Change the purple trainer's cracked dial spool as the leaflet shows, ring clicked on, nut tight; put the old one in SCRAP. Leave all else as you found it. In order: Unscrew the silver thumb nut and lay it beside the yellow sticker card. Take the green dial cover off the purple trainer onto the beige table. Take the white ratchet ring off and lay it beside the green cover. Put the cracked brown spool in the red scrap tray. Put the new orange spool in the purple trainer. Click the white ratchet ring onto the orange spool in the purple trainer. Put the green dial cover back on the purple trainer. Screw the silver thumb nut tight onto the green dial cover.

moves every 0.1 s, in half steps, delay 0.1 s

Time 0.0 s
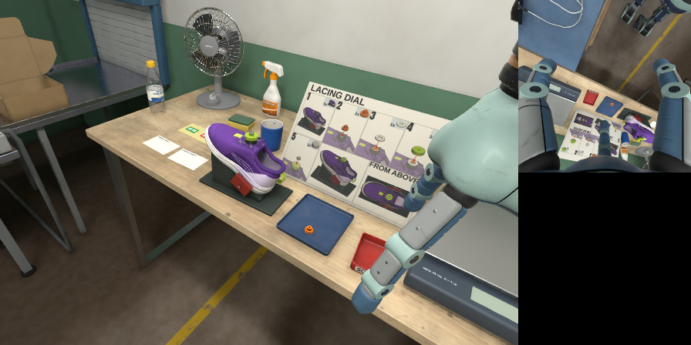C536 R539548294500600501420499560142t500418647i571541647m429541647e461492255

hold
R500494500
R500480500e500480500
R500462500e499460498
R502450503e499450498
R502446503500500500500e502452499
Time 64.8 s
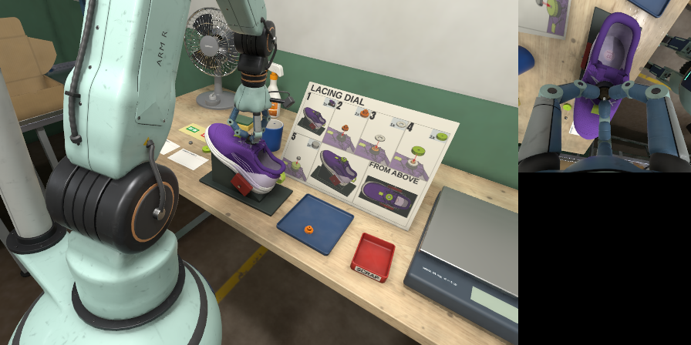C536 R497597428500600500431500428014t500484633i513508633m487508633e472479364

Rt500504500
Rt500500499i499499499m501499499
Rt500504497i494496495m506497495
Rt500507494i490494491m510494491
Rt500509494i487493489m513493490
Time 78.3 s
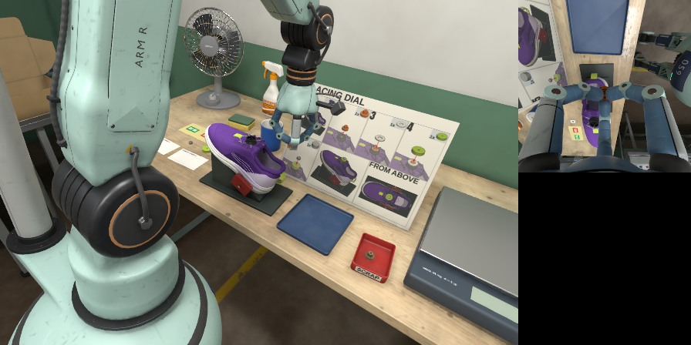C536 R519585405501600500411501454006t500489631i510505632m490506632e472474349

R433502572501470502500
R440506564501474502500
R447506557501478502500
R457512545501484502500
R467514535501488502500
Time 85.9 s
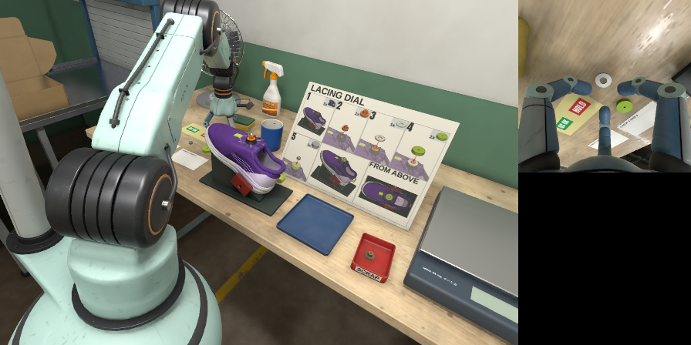C536 R472631491500600500455500411040t500472632i524514632m476514632e466528414

R504540503
R501540502
R500534500
R501520502
R501510502
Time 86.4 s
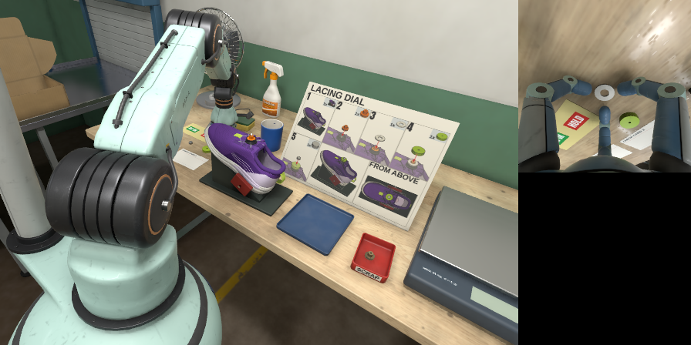C536 R473640491500600499455499411040t500472632i524514632m476514632e467534416

hold
hold
Rt500505500i496497500m504497500
hold
hold
Rt500503500i496498500m504498500
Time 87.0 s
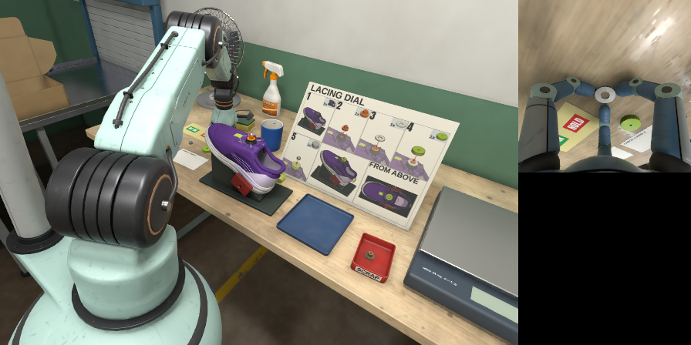C536 R473641492500600500455500411032t500476632i521512632m479512632e467535416

Ri496498500
Rt500503500i496498500m504498500
Rt500503500i496498500m504498500
Rt500504500i496498500
Rt500499500i499500500m501500500
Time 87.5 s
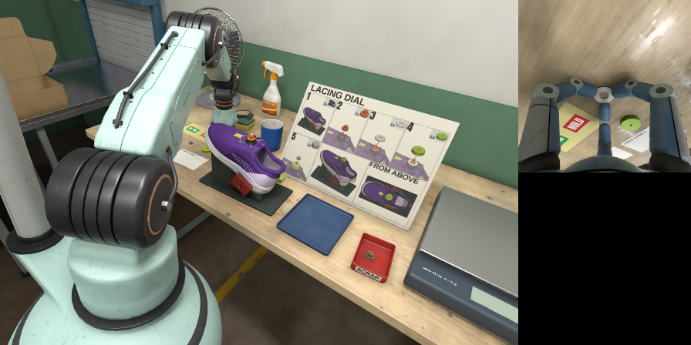C536 R473641492500600500455500411024t500479633i517510633m483510632e467535416

Rt500501499i497498498m503498498
Rt500502498i496497497m504497497
R500496500
R500490500m504498498
R500482500i496498498
R500480500
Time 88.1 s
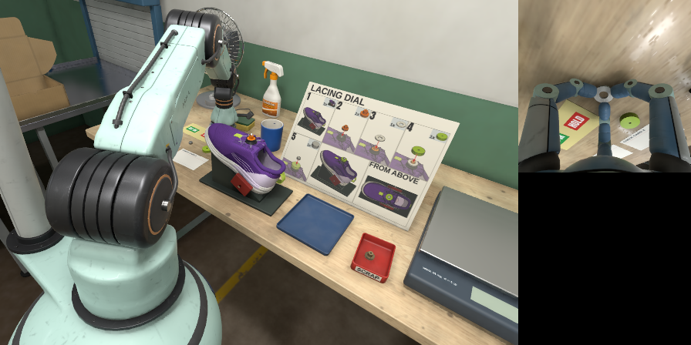C536 R473640491500600500455500411023t500479632i516509632m483509632e467534416

R500486500
hold
hold
hold
R500482500
R501460497
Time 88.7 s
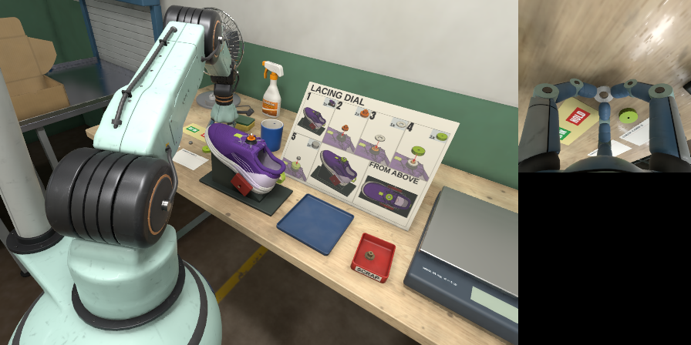C536 R473637491500600500455500411023t500479632i516509632m483510632e467532416

R502438495
R502424492500502500500
R505412488
R506402483
R510398476498502501500
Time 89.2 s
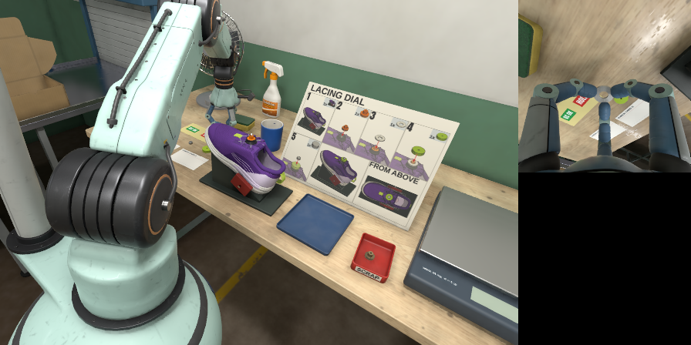C536 R473620490500600500454500411023t500479632i516509632m483510632e466521410

R511396471498504501500
R515404462500504500500
R520414450500504500500
R526430432497506499500
R530446419497510499500
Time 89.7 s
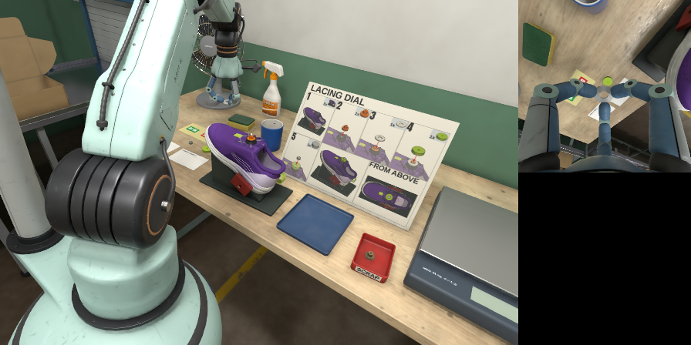C536 R477594481500600501451501413023t500479632i516509632m483510632e467503398

R533470408498510501500
R538486400498512501500
R538496400498512501500
R536498401497514499500
R535502404497514499500
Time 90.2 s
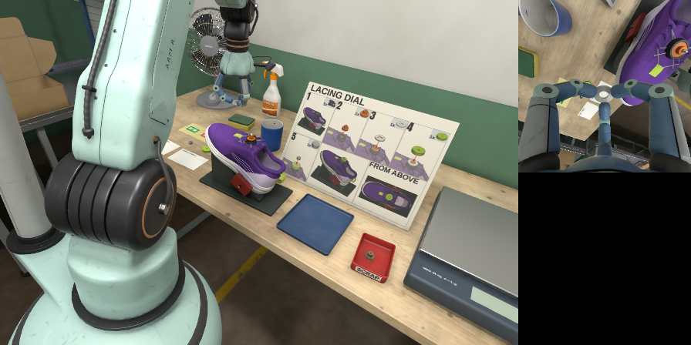C536 R487586456500600501443500418023t500479632i516509632m483510632e470486378

R534504410497514499500
R531508421500514500500
R526514432500512500500
R520524450497508499500
R514530467497506499500
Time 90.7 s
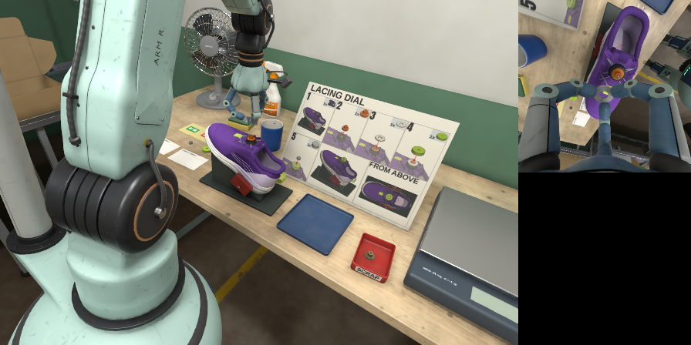C536 R495587433500600501433500426023t500479632i516509632m483510632e470478362

R506530483
R502524495
R499514498
hold
hold
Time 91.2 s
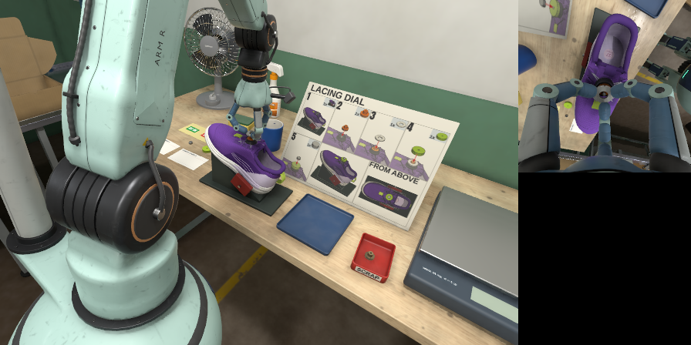C536 R497594428500600500431500428023t500479632i516509632m483510632e471479363

hold
R500500500
R499502498
R499504498
R500504500i496499497m503497498
R500506500
R500506500
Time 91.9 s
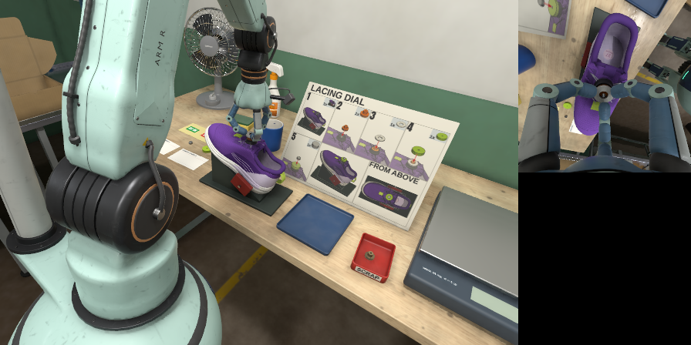C536 R497595428500600500431500428023t500479632i516509632m483509632e471479363

R500506500
R500504500
hold
R500502500
hold
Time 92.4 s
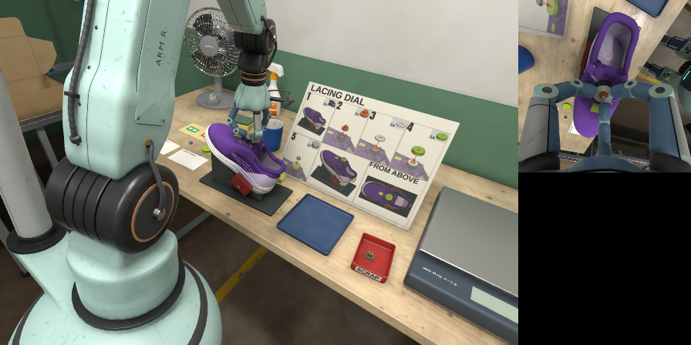C536 R497596428500600500431500428023t500479632i516509632m483509632e472479364

hold
R500502500t500504498i494498497m505497497
R500506500t500508495i489495493m510493493
R500508500t500512492i484491488m516490488
R500508500
hold
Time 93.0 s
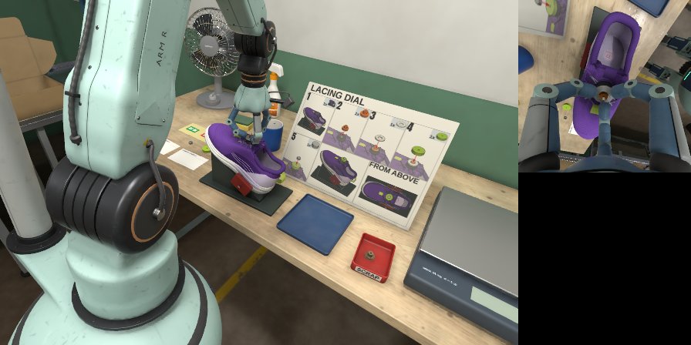C536 R497597428500600500431500428023t500479632i516509632m483510632e472479364

Rt500512493i483491488
hold
hold
R500504500
R500500500
R500498500
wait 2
Rt500506496i491495494m509494494
Rt500500499i499500500m501500500
Rt500498500i502501500m498501500
Rt500496500i504502500m496502500
Rt500490501i510506500m491506500
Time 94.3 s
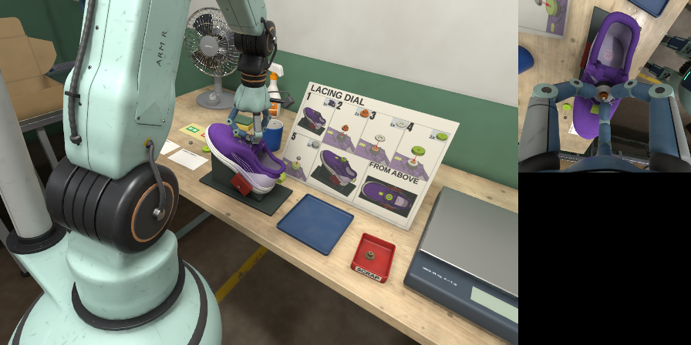C536 R497596428500600500431500428024t500478632i517509632m483510632e472479364

hold
Rt500495500
hold
R500490500
R498472501m499500500
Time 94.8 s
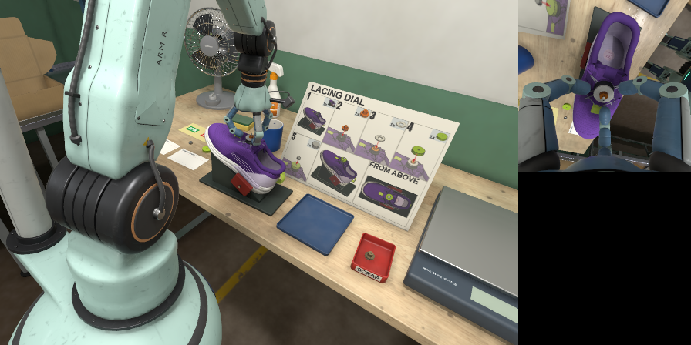C536 R497596428500600500431500428044t500469632i526515632m474515632e472479364

R489458513500496500500
R474454535500490500500
R457462559500484500500
R444478575500480500500
R437490584500478500500
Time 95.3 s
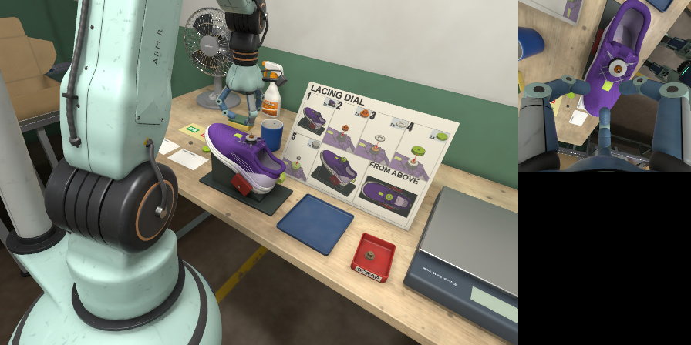C536 R490586437500600500437500422044t500470632i526515632m474515632e469478364

R435498587501478502500
R435500587501480502500
R436500586501482502500
R436508586501484502500
R435520585501484502500
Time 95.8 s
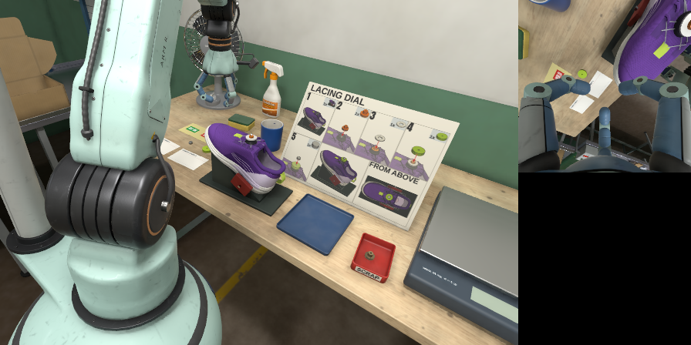C536 R472585460500600499453500412044t500470632i526515632m474515632e465486379

R442540576500486500500
R453566563502488499500
R468586545503492501500
R481598527503496501500
R492600514503498501500
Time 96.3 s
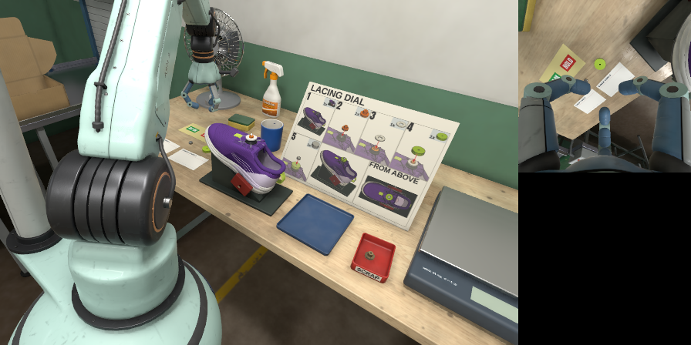C536 R459602477500600499463499407044t500470632i526515632m474515632e460501397

R495598507503498501500
R498586505
R499574503
R498562501
R500548500
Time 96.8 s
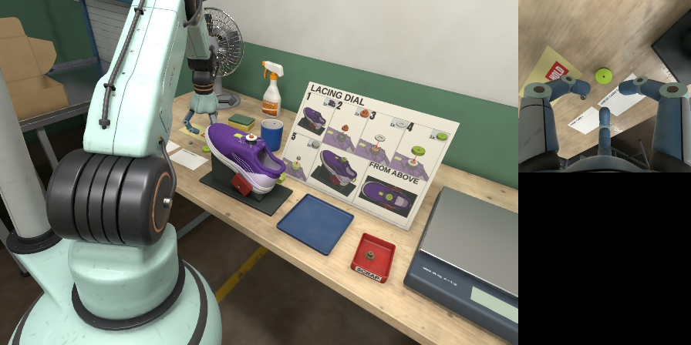C536 R458625479500600500464500407044t500470632i526515632m474515632e460512406

R500532500
R500514500
R500504500500498500500
R500500500
R500500500500500500500
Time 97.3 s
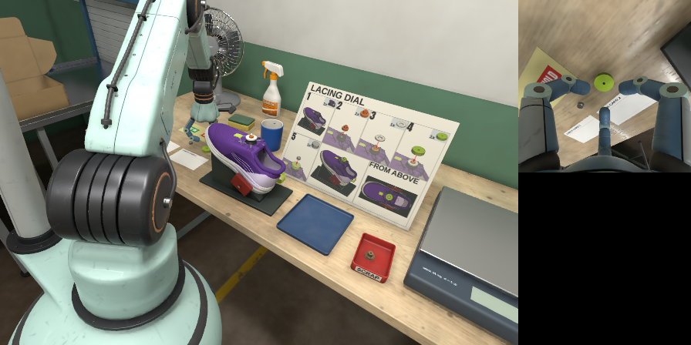C536 R458631479500600500465500406044t500470632i526515632m474515632e460516409

R500506500
R501522502
R501534502
R500540500
R498534501
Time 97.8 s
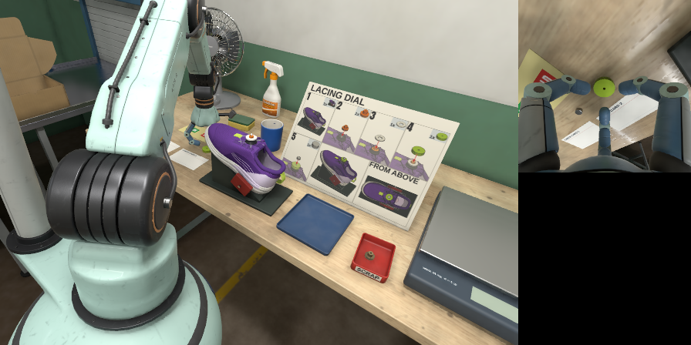C536 R458636479500600500464500407044t500470632i526515632m474515632e460519410

R498526501
R500516500
hold
hold
hold
Rt500503500i496498500m504498500
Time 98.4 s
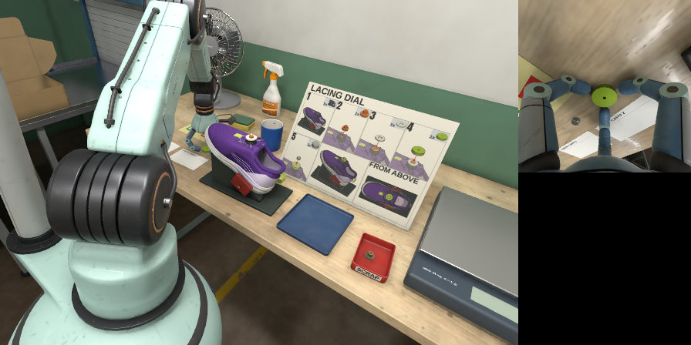C536 R458641479500600500464500407044t500470632i526515632m474515632e460522412

hold
Rt500506500i496498500
Ri496498500m504498500
Rt500504500i496498500m504498500
Rt500503500i496498500m504498500
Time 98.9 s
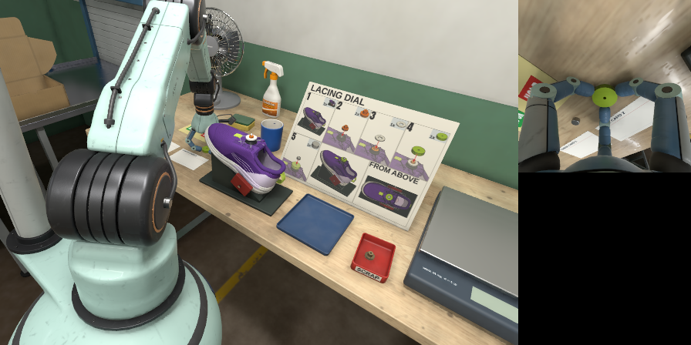C536 R458641479500600500464500407033t500476632i521512632m478513632e460522412

Rt500498500i500499500m500499500
Rt500502498i495497497m505497497
Rt500506496i490494494m510494494
Rt500510495i487493492m513493492
Rt500509496
Rt500508496
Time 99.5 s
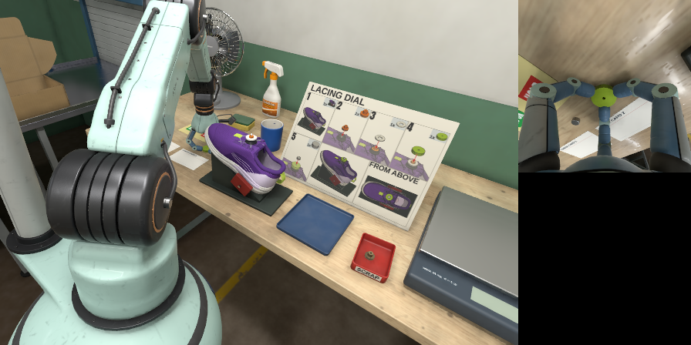C536 R458641479500600500464500407029t500476631i519511632m481511631e460522412

hold
hold
R500498500m511493493
R500492500
R500484500
R500480500
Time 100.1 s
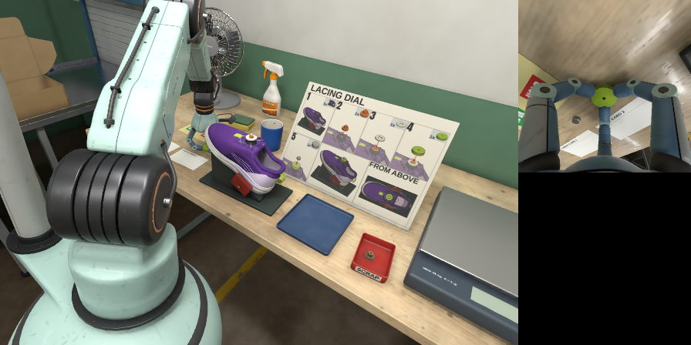C536 R458640479500600500464500407028t500477632i519511632m481511631e460522412

R500482500
hold
hold
hold
R500482500
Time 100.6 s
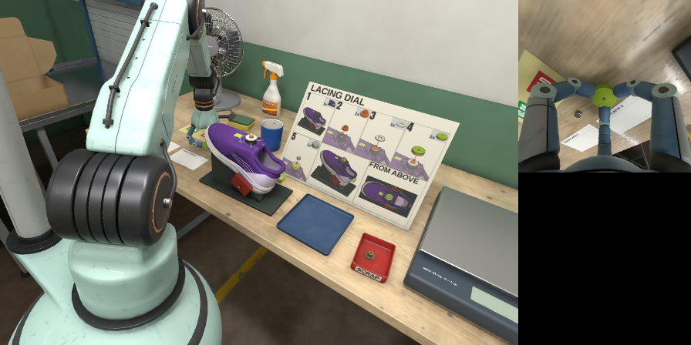C536 R458637479500600500464500407028t500477632i519511632m481511631e460520411

R500460500
R502438499
R501422497
R503406496500502500500
R503398496
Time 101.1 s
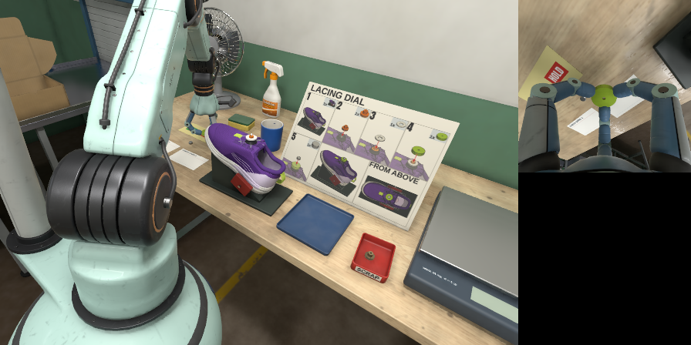C536 R458622479500600500464500407028t500477632i519511632m481511631e460513406

R506394494
R508396489498502501500
R517398477498506501500
R529410463497508499500
R544432443497510499500
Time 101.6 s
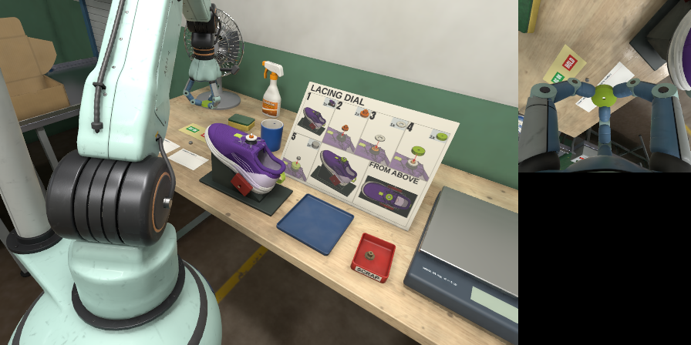C536 R461594475500600501461500408028t500477632i519511632m481511631e460499395

R555452427500512500500
R560476420500516500500
R563492416498518501500
R564500414497518499500
R563500416499518498500
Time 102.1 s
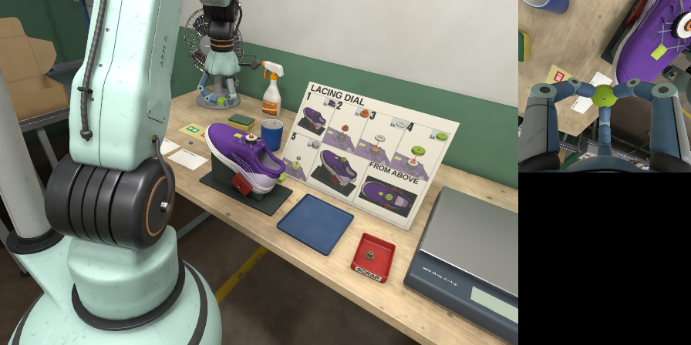C536 R477585454499600501449500414028t500477632i519511632m481511631e466485378

R562502419499518498500
R559504421497520499500
R553508431497518499500
R546514439498516501500
R534524455500512500500
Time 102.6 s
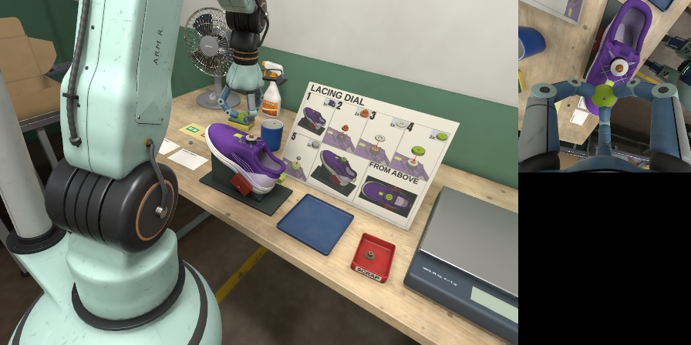C536 R493587434500600500435500424028t500477632i519511632m481511631e469479364

R522530469499508498500
R512530484i489493493m510492494
R504526495
R500514500
R498504501500502500500
